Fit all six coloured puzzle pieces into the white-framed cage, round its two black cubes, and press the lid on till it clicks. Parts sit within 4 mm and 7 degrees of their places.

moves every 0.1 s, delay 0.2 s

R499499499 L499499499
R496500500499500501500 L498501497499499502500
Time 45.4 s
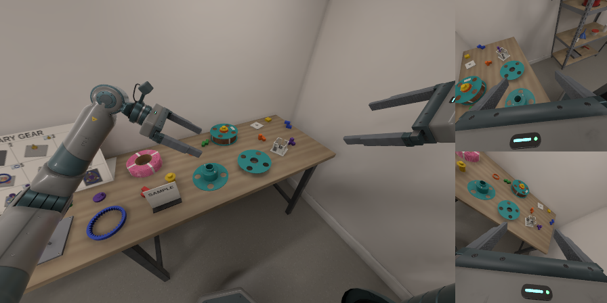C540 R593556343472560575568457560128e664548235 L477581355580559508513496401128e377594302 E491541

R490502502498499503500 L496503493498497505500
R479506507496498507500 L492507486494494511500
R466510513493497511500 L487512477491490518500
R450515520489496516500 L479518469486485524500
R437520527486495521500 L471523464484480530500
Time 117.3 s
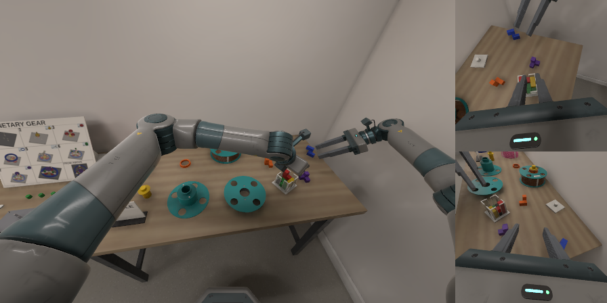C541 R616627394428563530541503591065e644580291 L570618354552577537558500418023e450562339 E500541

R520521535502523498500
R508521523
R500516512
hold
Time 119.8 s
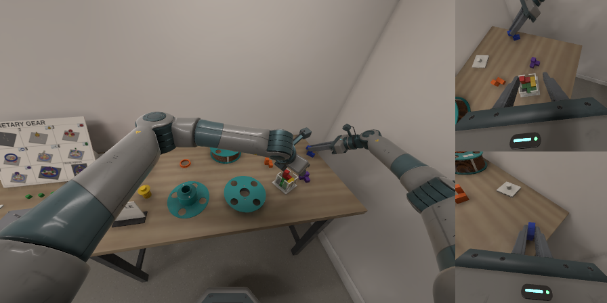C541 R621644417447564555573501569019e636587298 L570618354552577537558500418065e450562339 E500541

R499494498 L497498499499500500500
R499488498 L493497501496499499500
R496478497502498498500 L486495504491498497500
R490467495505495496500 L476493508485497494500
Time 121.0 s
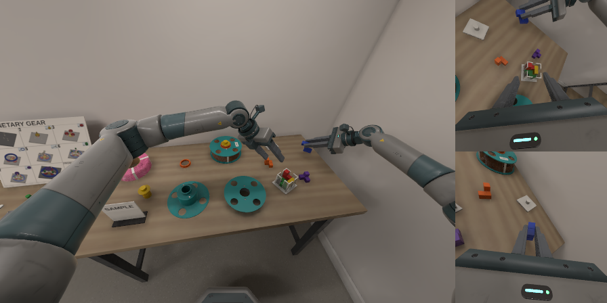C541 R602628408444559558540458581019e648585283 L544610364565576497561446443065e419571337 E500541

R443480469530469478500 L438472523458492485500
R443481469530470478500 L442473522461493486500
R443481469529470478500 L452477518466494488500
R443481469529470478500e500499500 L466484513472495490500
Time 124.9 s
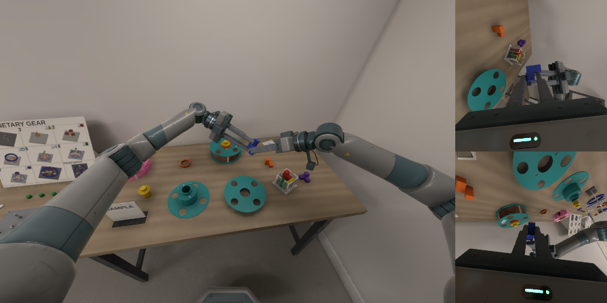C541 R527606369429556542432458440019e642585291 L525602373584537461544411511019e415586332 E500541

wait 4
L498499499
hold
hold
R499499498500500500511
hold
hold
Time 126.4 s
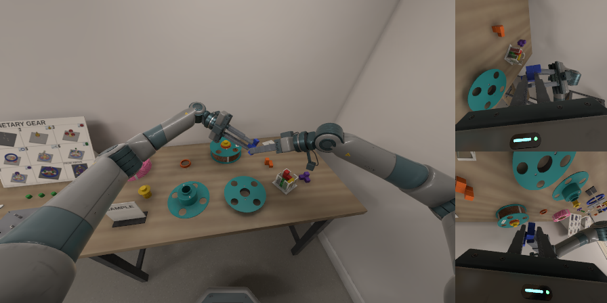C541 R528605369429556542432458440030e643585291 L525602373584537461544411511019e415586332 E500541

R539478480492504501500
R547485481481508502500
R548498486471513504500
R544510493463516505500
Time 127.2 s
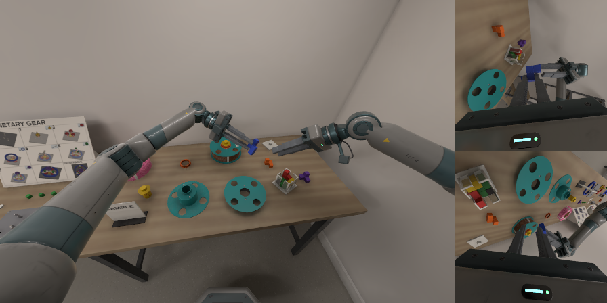C541 R551604362432568528427434482030e652575280 L525602373584537461544411510019e415586332 E500541

R534522499457520506500 L527512488522507510500
R534521500457520506500e492502513 L534517486529509513500
R533520500457520506500e491501515 L540520485535510515500
R533520500457519505500 L543521485538511517500
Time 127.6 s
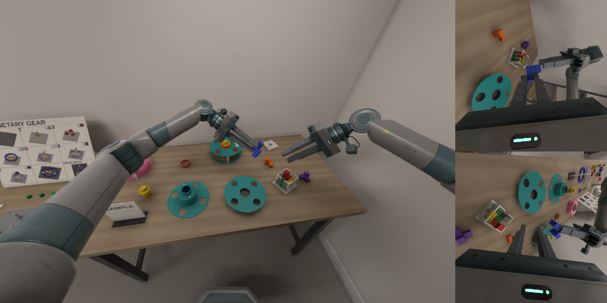C541 R562611362431571510434431529030e651575282 L532606370578552465552415490019e419581334 E500541

R533520500457519505500 L544520485539511517500
R532519500457519505500 L544519485540512517500
R532519501458520506500 L544519485540512517500
R532518501458520505500 L545518486540512517500
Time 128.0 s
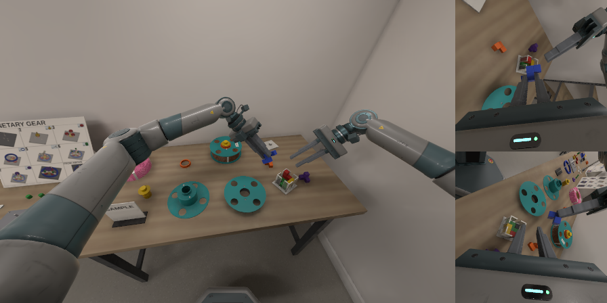C541 R573618363426567492448451570030e648576287 L546613365563576483562438452019e428571338 E500541

R529516501461518505500 L544516487539511517500
R526514501466516504500 L542514488537511516500
R520511501473512504500 L536515490532509514500
R514507501481509502500 L528519492525507511500
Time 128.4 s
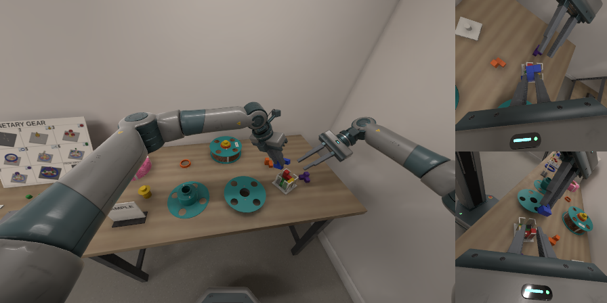C541 R582623363419556481466484593030e644580291 L560619361548587511562475426019e443560339 E500541

R508504500488506501500 L518520494517505507500
L509519496
R501500499497501500500 L503514498
R499499499 L501509498
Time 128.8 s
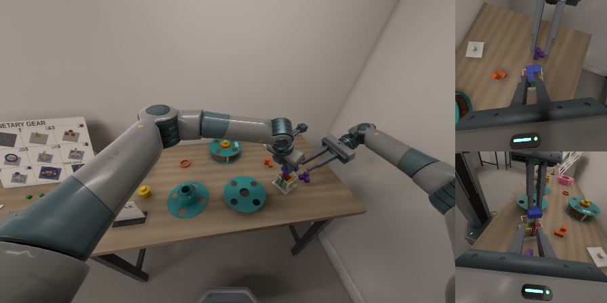C541 R586626364416550478475499597030e642581293 L567625360540587528558499419019e455557338 E500541

hold
hold
hold
hold
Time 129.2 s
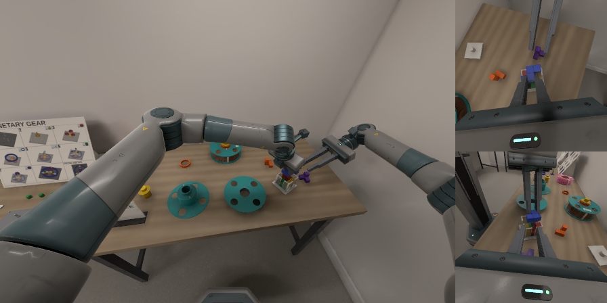C541 R586626364416550478475501597030e641581294 L568628359540587528558500418019e456558338 E500541

hold
L499500499
L500502498501500500500
L500504498
L500506498
L499507498
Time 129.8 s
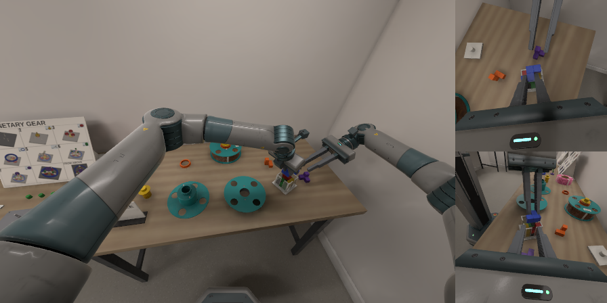C541 R586626364416550478475500597030e641581294 L568629359540587529558500418019e456559338 E500541

L499507499
L499507499
L499506499
L499506499
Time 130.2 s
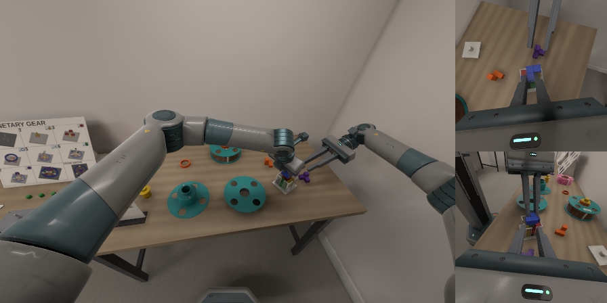C541 R586626364416550478475500597030e641581294 L568631359540587529558500418019e456561338 E500541

L499506499
L499507499
L499507499
L499507499
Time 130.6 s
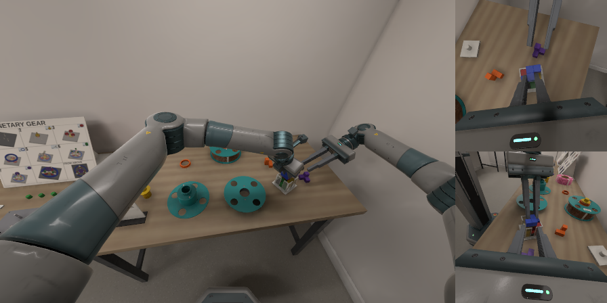C541 R586626364416550478475500597030e641581294 L568633359540587529558500418019e456562338 E500541

L500507499
L500506499
L499506499
L499506499
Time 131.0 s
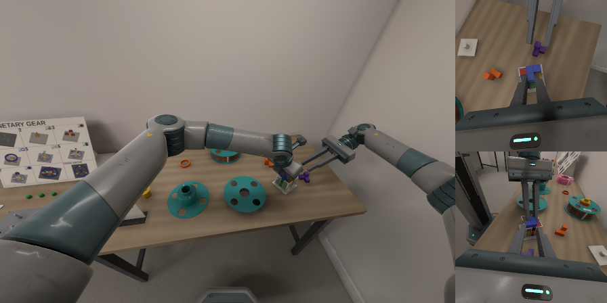C541 R586626364416550478475500597030e641581294 L568636359540587529558500418019e457564338 E500541

L499507499
L499506499
L499505499
L499503499
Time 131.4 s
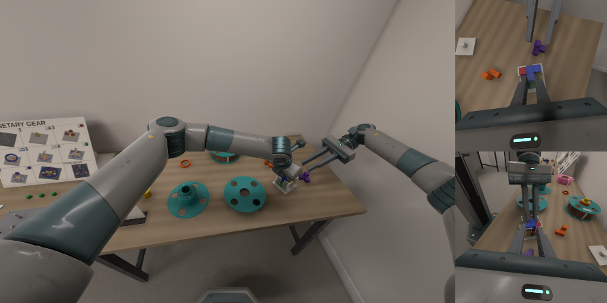C541 R586626364416550478475500597030e641581294 L568638359540587529558500418019e457565338 E500541

L499502499
hold
hold
L499500499500500500510
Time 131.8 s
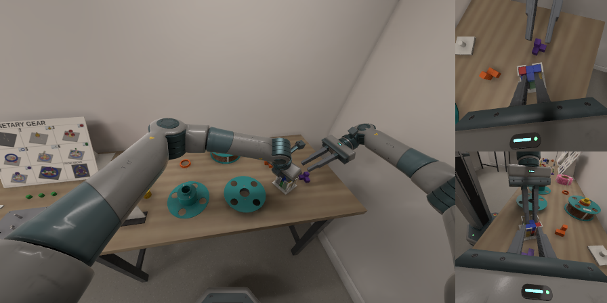C541 R586626364416550478475500597030e641581294 L568639359540587529558500418019e457566338 E500541

L499500499500500500505
L499498499
L499491499
L499483499
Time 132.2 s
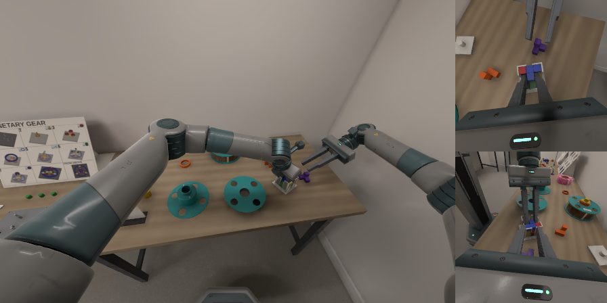C541 R586626364416550478475500597030e641581294 L568640359540587529558500418024e457566338 E500541

L499472499
L497464501499502500500e498477502
L490463509496509502500
L481467520493518502500
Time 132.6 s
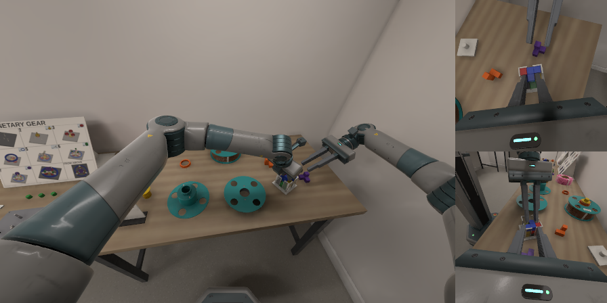C541 R586626364416550478475500597030e641581294 L568633359540587529558500418024e456563338 E500541

L472477531491525499500
L468484538490530495500
L464490543492531490500
L462494549497531483500
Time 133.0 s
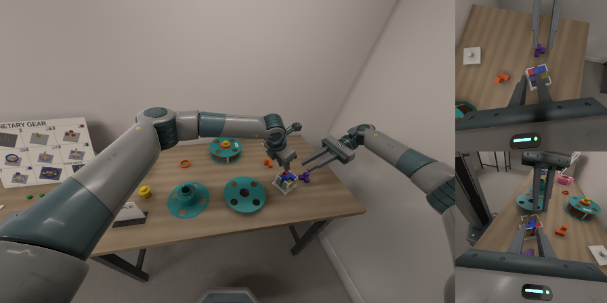C541 R586626364416550478475500597030e641582294 L561626367544589512539493408024e449560339 E500541

L462500552502528477500e469555494
L462514553509522474500e469566490
L466529550513516474500e475567486
L476540540514509479500e486560485
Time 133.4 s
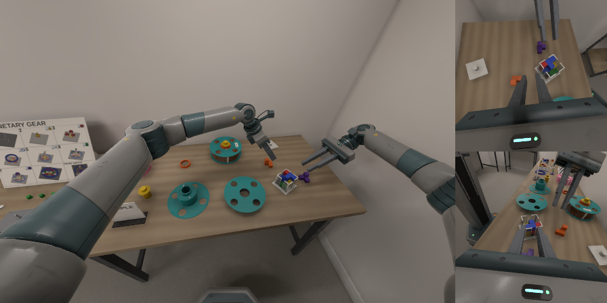C541 R586626364416550478475500597030e642582294 L551625383562578494507487401024e438573338 E500541

L487542528511505485500
L497535515508502491500
L503526506
hold
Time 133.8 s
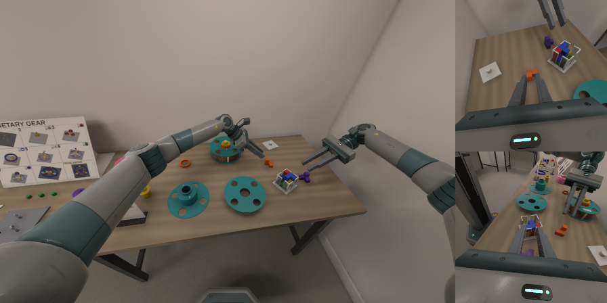C541 R586626364416550478475500597030e642581293 L545637394576565497497498400024e435589334 E500541

L502506500
hold
hold
hold
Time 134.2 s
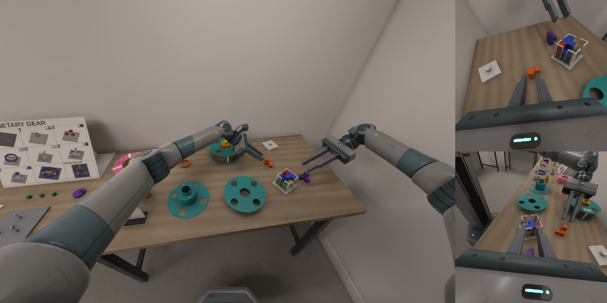C541 R586626364416550478475500597030e642581294 L546641394577564498497500400024e436592333 E500541

hold
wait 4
L499498499500500500510
hold
hold
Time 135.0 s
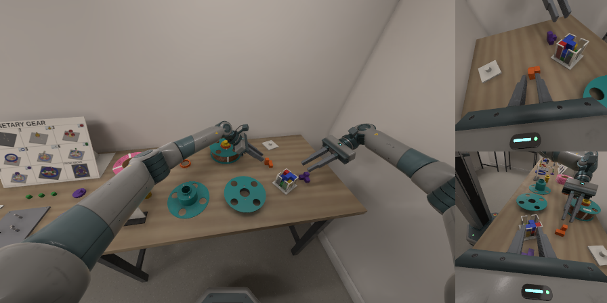C541 R586626364416550478475500597030e642581294 L546641394577564498497500400034e436592333 E500541

hold
L500499498
L505503498
L510508497
L517513497
L520515497499500500500
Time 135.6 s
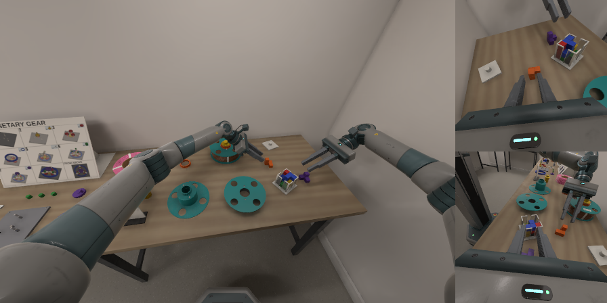C541 R586626364416550478475500597030e642581294 L547641394577564498497500400034e438592333 E500541

L518514498
L514511498
L508507499
hold
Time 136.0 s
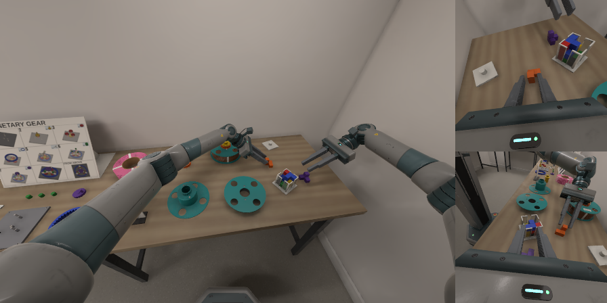C541 R586626364416550478475500597030e641581294 L553646394576564497497499400034e445594332 E500541

hold
hold
R499499499500500500536 L499498498501500500481
hold
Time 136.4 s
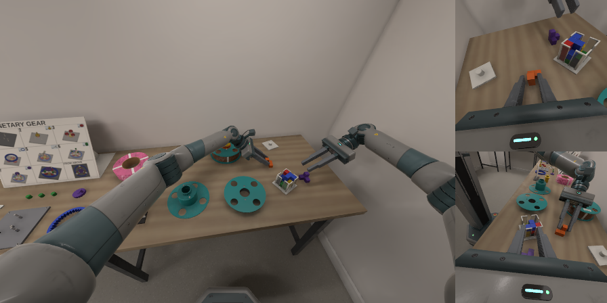C541 R586626364416550478475500597030e642581294 L555647394577564497497499400034e446594332 E500541

hold
hold
L499499499500500500494
R497497499498502500500 L499495499
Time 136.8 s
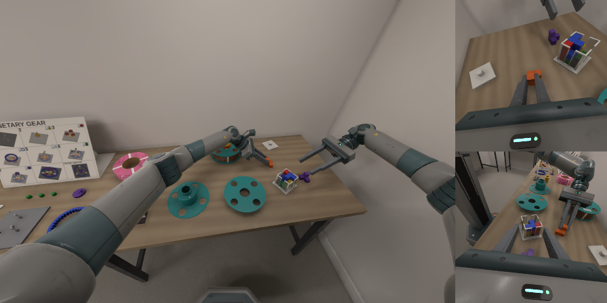C541 R586626364416550478475500597066e641581294 L555647394576564498497500400019e446594332 E500541

R494495499495503500500 L499490499
R487490500488507500500 L497478497500500499500
R480485502480512499500 L494465495500500498500
R472479504472517499500e498493505 L485453489500500495500
R466475505465521499500e498493506 L473446481500500491500
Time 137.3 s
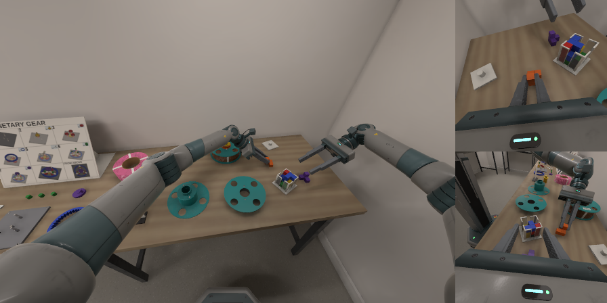C541 R584624364415548478479507597066e641581294 L554644394577564498497500400019e444592333 E500541

R462473506461524499500 L462443473500500487500
R460471506459525499500 L455441468500500484500
R460471507458525499500 L453442466499500483500
R461471507457525499500 L454444466499500484500
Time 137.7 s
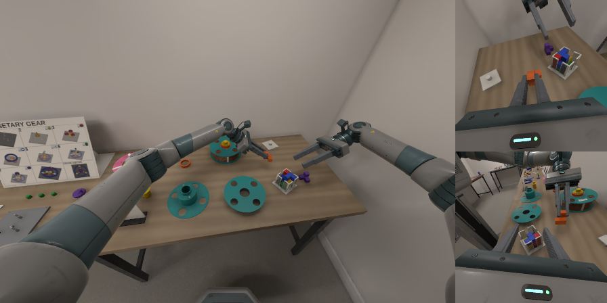C541 R574617366411541481500542591066e642579294 L547628389582557499498500400019e424592332 E500541

R461472508457525499500 L459448470499500485500
R461472508457526499500 L464455474500500487500
R461473508458526499500 L472465480500500490500
R462473508459526500500e504484500 L480476485500500493500
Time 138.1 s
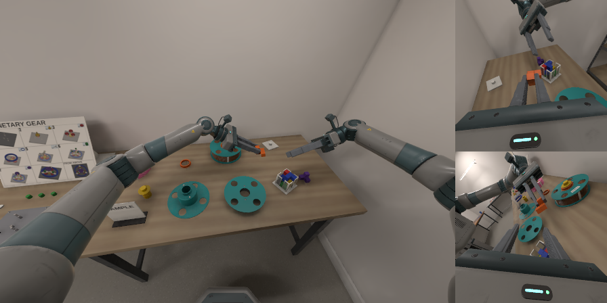C541 R563609369407535487521577560066e643576294 L534612379590543499499500400019e405594326 E500541

R462478506463523500500 L488485490
R463483506469519500500
R466491503479513500500 L497495497
R471497502488507500500
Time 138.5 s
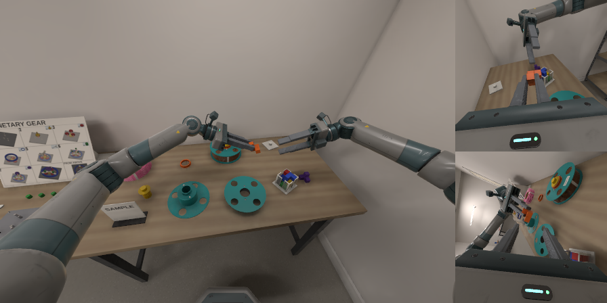C541 R551602372405532498531594516066e645571294 L528604375593537499499500400019e399595324 E500541

R480501500
R488501499
hold
L499499499
